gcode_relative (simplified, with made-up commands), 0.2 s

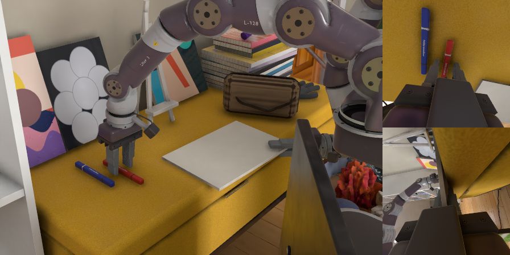R 348 15 6, 69 73 0, 0 -1 -100, 12. L 565 366 22, 10 0 -100, -1 -100 0, 36. Camera -179 974 612, 58 -68 -46, -75 -66 2

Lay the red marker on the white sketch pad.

T1 G91 G1 X0.0 Y0.0 Z0.0 A0.0 B0.0 C0.0 S0.3
T2 G91 G1 X0.3 Y0.5 Z-4.1
